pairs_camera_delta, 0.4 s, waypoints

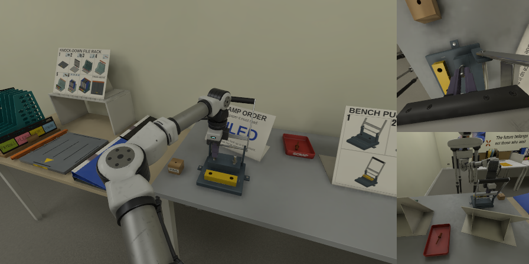R 68 83 695, 0 86 51, 31 -48 82, 10. Camera 515, 0 -86 -51

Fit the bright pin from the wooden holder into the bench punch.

position x=+0 y=+4 z=+2 rotation rx=+0.3 ry=+0.4 rz=+0.6 grip=+18
